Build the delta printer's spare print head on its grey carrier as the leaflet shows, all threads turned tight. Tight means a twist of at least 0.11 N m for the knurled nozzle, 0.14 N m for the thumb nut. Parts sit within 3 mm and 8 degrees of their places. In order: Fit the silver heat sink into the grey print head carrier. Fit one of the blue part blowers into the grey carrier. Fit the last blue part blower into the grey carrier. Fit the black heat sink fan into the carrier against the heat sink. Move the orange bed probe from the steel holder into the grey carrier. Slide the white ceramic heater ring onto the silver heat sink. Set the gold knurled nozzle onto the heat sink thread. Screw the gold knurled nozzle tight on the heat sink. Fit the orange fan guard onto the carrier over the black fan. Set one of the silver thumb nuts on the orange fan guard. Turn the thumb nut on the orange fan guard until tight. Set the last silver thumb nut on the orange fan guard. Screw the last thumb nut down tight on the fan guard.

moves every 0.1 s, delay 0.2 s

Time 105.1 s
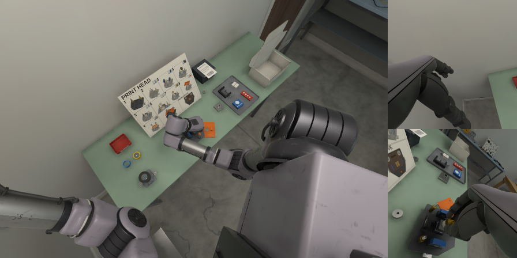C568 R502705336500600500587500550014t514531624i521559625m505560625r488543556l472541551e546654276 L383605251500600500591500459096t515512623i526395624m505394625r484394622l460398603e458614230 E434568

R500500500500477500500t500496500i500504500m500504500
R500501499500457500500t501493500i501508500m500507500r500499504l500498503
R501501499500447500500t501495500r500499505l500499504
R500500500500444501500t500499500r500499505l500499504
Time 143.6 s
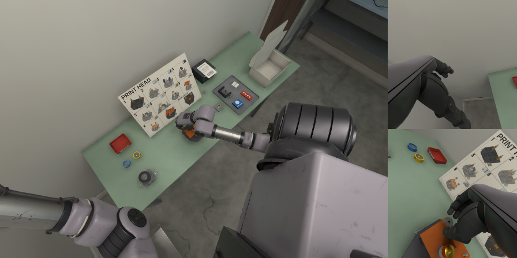C568 R489707336501600501401501514027t515526624i522568625m505568626r489540566l473538559e582645295 L384605251500600500591500459096t515512623i526395624m505394625r484394622l460398603e458614230 E434568

R500498501499449501500
R500499500499449500500
R500501500499449500500
R500503500499449500500
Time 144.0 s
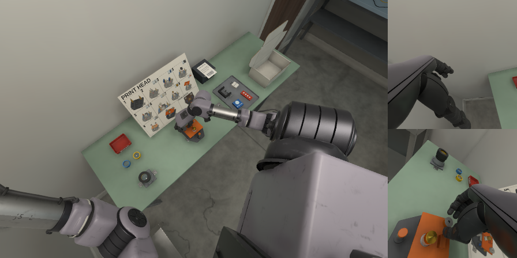C568 R489707336501600501419501441027t515526624i522568625m505568626r489540566l473538559e575641313 L384605251500600500591500459096t515512623i526395624m505394625r484394622l460398603e458614230 E434568

R500505501499449499500
R499504500499453499500
R500502499499471499500
R500500499499489499500
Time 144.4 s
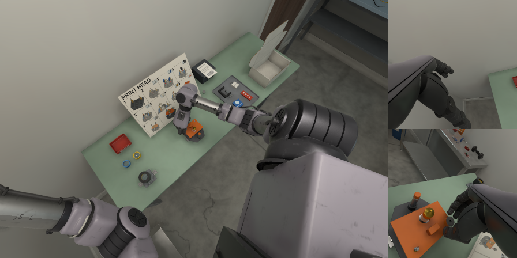C568 R489708337499600501479501402027t515526624i522568625m505568626r489540566l473538559e554644314 L383605251500600500591501459096t515512623i526395624m505394625r484394622l460398603e458614230 E434568

R501500500
hold
hold
hold
Rt500504500i500496500m500496500
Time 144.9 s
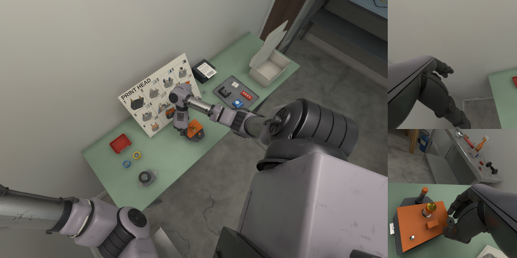C568 R489709336500600500489500401027t515526624i522568625m505568626r489540566l473538559e550645314 L383605251500600500591500459096t515512623i526395624m505394625r484394622l460398603e458614230 E434568

Rt500505500i499495500m500494500
Rt500505500i499494500m500494500
Rt501500500i499494500m500494500
Rt500499500i499494500m500494500
Rm500496500
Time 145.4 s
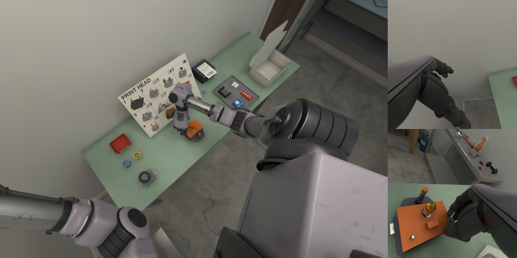C568 R489708336500600500489500401018t515529625i522562626m505562626r489540566l473538559e550645314 L383605251500600500591500459096t515512623i526395624m505394625r484394622l460398603e458614230 E434568

Rt500509498i500497499m500498498l500500499
Rt501516496i500495498m500496497r500500497l500500498
Rt502521494i499493497m500493496l500500497
Rt502518494r500500497
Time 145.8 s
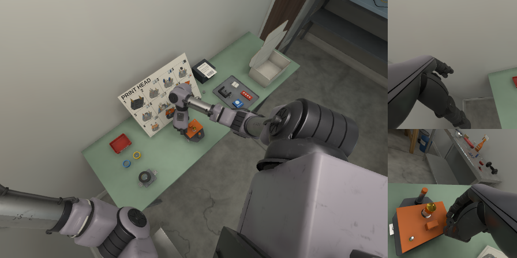C568 R489709336500600500489500401015t515530624i522560626m505560625r489540565l473538559e550645314 L383605251500600500591500459096t515512623i526395624m505394625r484394622l460398603e458614230 E434568

R500500500500512500500t501518494i499491496m500491496r500500497l500500498
R500501500501535500500t501512497i499493498m500493498l500500498
R500501500501551500500m500493497r500500497l500500498
R500500500500556501500t501514496i499492498m500492497r500501497l500500498
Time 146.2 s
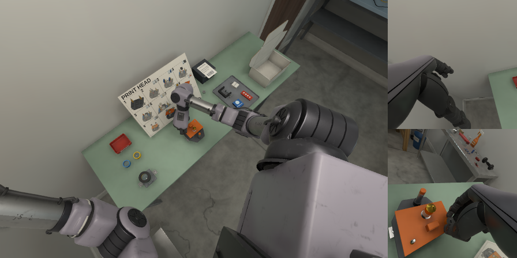C568 R489709336501600501465501406013t515531624i522560625m505560625r489540561l473538556e557644314 L383605251500600500591500459096t515512623i526395624m505394625r484394622l460398603e458614230 E434568

R500501500500556501500t501516495i499491497m500491496l500501498
R500501500500556500500t502518495m500490496r500501498l500501498
R500501500500557500500r500501498l500501498
R500501501501557501500
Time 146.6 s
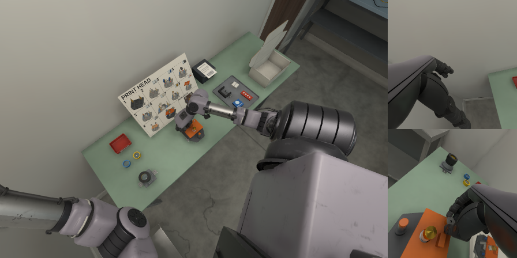C568 R489709336502600500407501463013t514531624i522559626m505560626r488541558l473538553e578642309 L383605251500600500591500459096t515512623i526395624m505394625r484394622l460398603e458614230 E434568

R500501501502557501500i499491497r500501499l500501499
R500501501501556500500
R500501500501557499500
R500501501501557499500
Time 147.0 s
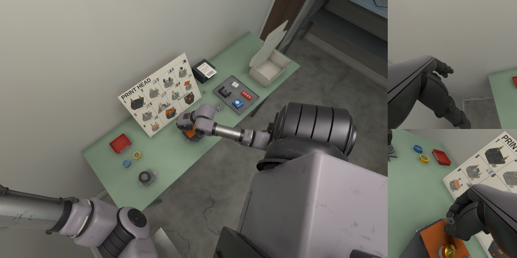C568 R488709336500600498411501545013t515531625i522559626m505560626r488542556l472539551e579648286 L383605251500600500591500459096t515512623i526395624m505394625r484394622l460398603e458614230 E434568

R500501500501558499500
R500501500501557499500
R500500500502543499500
R500500500502521499500
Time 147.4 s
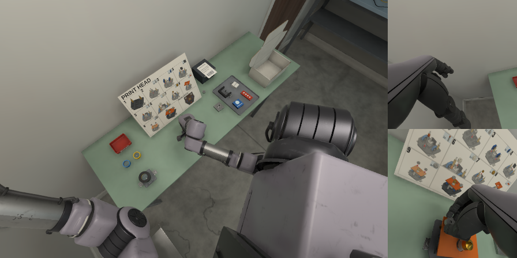C568 R488709337499600498475501597013t515531625i521559625m505560626r488542556l472539551e563653269 L383605251500600500591500459096t515512623i526395624m505394625r484394622l460398603e458614230 E434568

hold
R501500500500501499500
hold
hold
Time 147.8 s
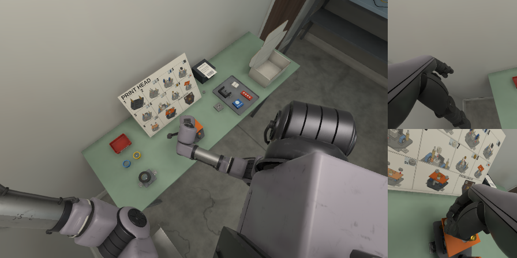C568 R488709337500600500494500600013t514531625i521559625m505560626r488542556l472539551e558653267 L383605251500600500591500459096t515512623i526395624m505394625r484394622l460398603e458614230 E434568

R501500500500503500500t501509498i500496499m500495498
R501500500500505500500t499500500i500499500m500499500
R500501500500505500500t500499500i500501500m500501500
hold
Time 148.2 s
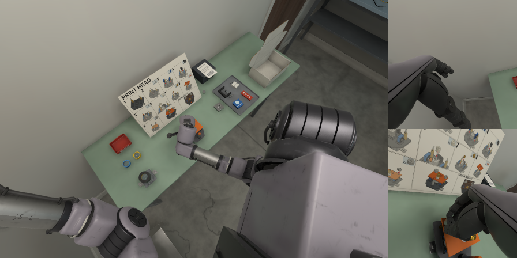C568 R488708337500600500498500600015t514530625i522560626m505560626r488542556l472539551e558653267 L383605251500600500591500459096t515512623i526395624m505394625r484394622l460398603e458614230 E434568

R500500499500502500500t501500500i500501500m500501500
R501499500500497500500t500499500i500501500m500501500
R500497500500479500500t500496499i501505499m500505499
R501495500500460500500t500495499i501509499m500507499r500499505l500499504
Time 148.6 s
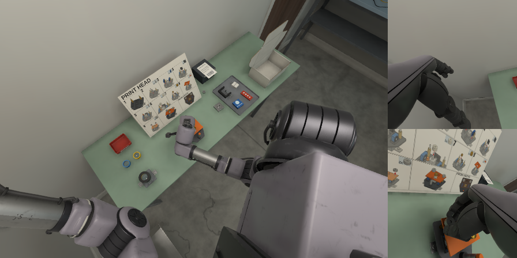C568 R488708337500600500498500600018t514529625i522561626m505562626r488542556l472539551e557653267 L383605251500600500591500459096t515512623i526395624m505394625r484394622l460398603e458614230 E434568

R501496499500452500500t500497500i501507500m500505500
R500496500500450500500t501499500i500503500m500502500r500499505l500499505
R500497500500449500500t501501500r500499505l500499504
R501498500499449501500i500499500r500499505l500499504
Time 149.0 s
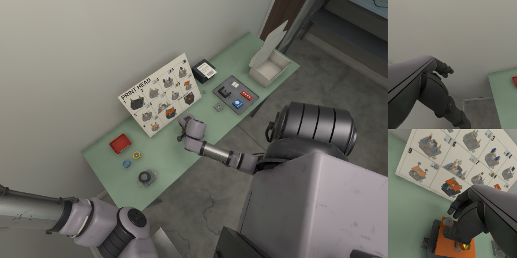C568 R488707336501600500437501578029t514525625i522569625m505568626r489541561l473538556e572651274 L383605251500600500591500459096t515512623i526395624m505394625r484394622l460398603e458614230 E434568

R501499500499449501500
R500499500499449501500
R499499500499449501500
R500499500499449501500
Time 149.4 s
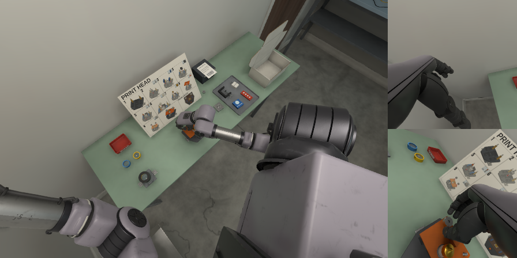C568 R489707336501600500401501514027t515526624i522568625m505568625r489540566l473537559e582645295 L383605251500600500591500459096t515512623i526395624m505394625r484394622l460398603e458614230 E434568

R500498500499450500500
R500499500499449500500
R499500501499448500500
R500503501499449500500
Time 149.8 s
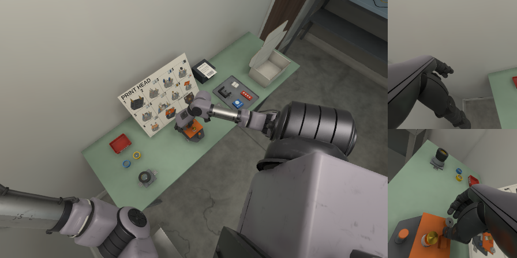C568 R489707336501600501419501441027t515526624i522568625m505568625r489540566l473537560e575641313 L383605251500600500591500459096t515512623i526395624m505394625r484394622l460398603e458614230 E434568

R500505500499450500500
R499504500499452500500
R499502500499470499500
R500500500499489499500
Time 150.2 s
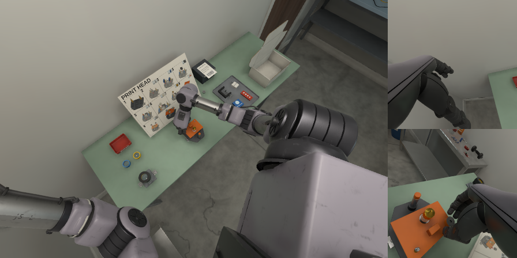C568 R489709336499600501479501402027t515526624i522568625m505568625r489540566l473537560e554644314 L383605251500600500591500459096t515512623i526395624m505394625r484394622l460398603e458614230 E434568

hold
hold
hold
hold
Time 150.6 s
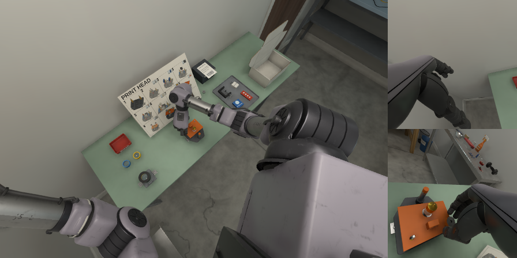C568 R489709336500600500489500401027t515526624i522568625m505568625r489540566l473537560e550645314 L383605251500600500591500459096t515512623i526395624m505394625r484394622l460398603e458614230 E434568

Rt500503500i500497500m500496500
Rt500504500i500495500m500495500
Rt500504500m500495500
Rt500504500i500495500m500495500
Rt500504500i500495500m500495500
Rt500499500i500495500m500499500
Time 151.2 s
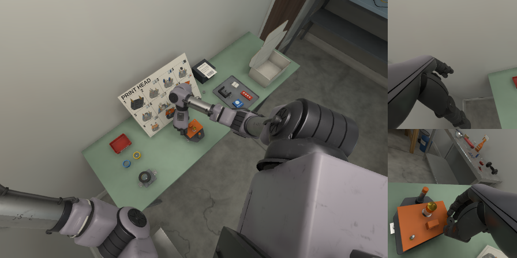C568 R489709336500600500489500401018t515530624i522563625m505563625r489540566l473537560e550645314 L383605251500600500591500459096t515512623i526395624m505394625r484394622l460398603e458614230 E434568

Rt500502499i500499499m500498499
Rt500510497i500497498m500495497r500500498l500500499
Rt501516496i500494498m500493497r500500497l500500497
Rt501512497i500495499m500494498
R500500500501513500500m500494498r500500497l500500497
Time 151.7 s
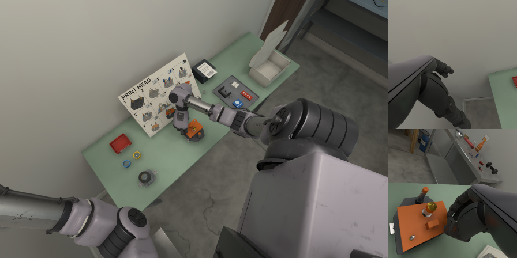C568 R489709336500600500489500401014t515532624i522561625m505561625r489540564l473537558e550645314 L383605251500600500591500459096t515512623i526395624m505394625r484394622l460398603e458614230 E434568

R500501499501535500500i500494498r500500497l500500498
R500501499500551500500t501512497l500500498
R500500500500555500500t501514496i499493498m500493497r500500497l500500498
R500500500500556500500t502515495l500501498
